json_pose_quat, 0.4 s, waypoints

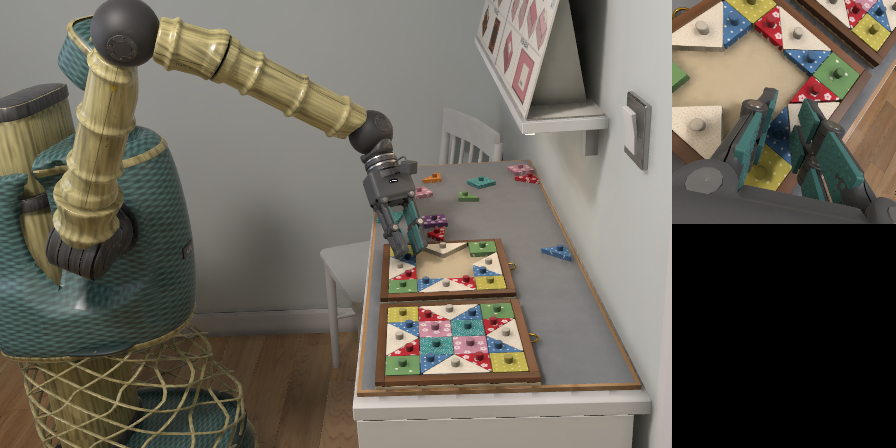R 763 -289 55, 32 -53 -79, -85 -52 0, 25. Base. Camera 904 -1588 629, -19 91 -37, 98 17 -9
{"arm": {"position": [0.763, -0.289, 0.055], "rotation": [0.160, 0.825, -0.461, 0.284], "gripper": 0.025}, "base": [0.000, 0.000, 0.000]}

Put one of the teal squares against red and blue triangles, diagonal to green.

{"arm": {"position": [0.757, -0.262, 0.090], "rotation": [0.158, 0.828, -0.455, 0.286]}}
